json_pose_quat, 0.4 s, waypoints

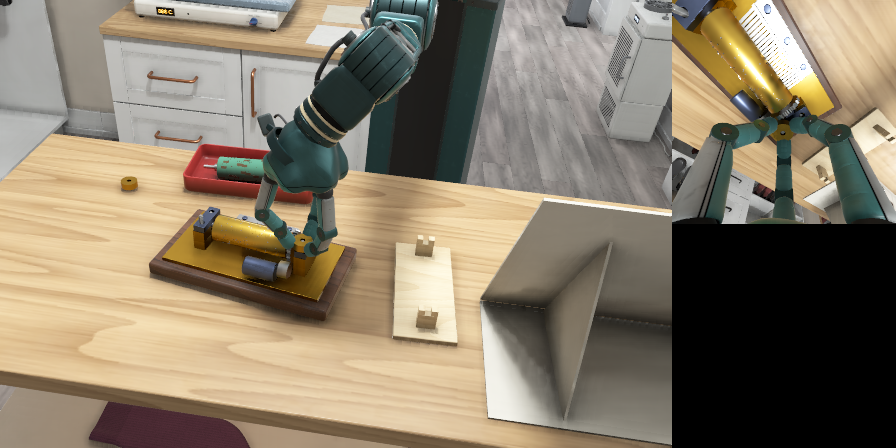R 606 36 81, 0 0 -100, -48 88 0, 18, tips 0 -18 152, 14 8 152, -15 8 152. Base. Camera 1190 301 576, -75 -29 -59, -40 92 6
{"arm": {"position": [0.606, 0.036, 0.081], "rotation": [0.001, -0.249, 0.969, 0.002], "gripper": 0.018, "thumb": [0.000, -0.018, 0.152], "index": [0.014, 0.008, 0.152], "middle": [-0.015, 0.008, 0.152]}, "base": [0.000, 0.000, 0.000]}

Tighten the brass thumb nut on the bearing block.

{"arm": {"position": [0.606, 0.035, 0.082], "rotation": [-0.003, -0.089, 0.996, -0.001], "gripper": 0.026, "thumb": [0.000, 0.013, 0.132], "index": [-0.023, -0.013, 0.120], "middle": [0.021, -0.013, 0.121]}, "base": [0.000, 0.000, 0.001]}
